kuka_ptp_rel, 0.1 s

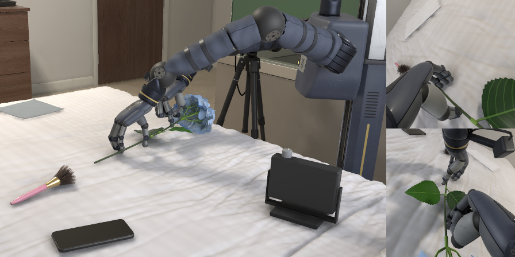R joints 83 -19 -90 48 -105 44 -146, 559 306 42, -11 25 -96, 75 65 8, 0, tips 21 44 80, 17 47 124, 6 43 74, -10 40 66, -23 39 60. L joints -62 140 22 68 110 -31 40, 666 448 19, -9 -2 -100, -94 -33 9, 58, tips 12 -7 124, 21 -80 125, 4 -80 125, -12 -78 122, -28 -78 109. Torso joints 461. Camera 475 1864 547, 1 -95 -31, -100 -3 5

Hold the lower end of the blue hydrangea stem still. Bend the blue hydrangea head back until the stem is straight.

R: PTP_REL {A1 -0.13, A2 0.13, A3 -0.03, A4 -0.03, A5 0.02, A6 -0.12, A7 -0.19}
L: PTP_REL {A1 -0.35, A2 -1.17, A3 1.35, A4 0.10, A5 0.11, A6 0.49, A7 -3.43}
L: GRIP(55.1)
L: SET_thumb({thumb_x -0.1, thumb_y 2.9, thumb_z 0.2})
L: SET_index({index_x 0.0, index_y -2.5, index_z 0.5})
L: SET_middle({middle_x 0.0, middle_y -1.9, middle_z 0.0})
L: SET_ring({ring_x -0.3, ring_y -2.3, ring_z 0.1})
L: SET_little({little_x -0.1, little_y -1.0, little_z 0.0})
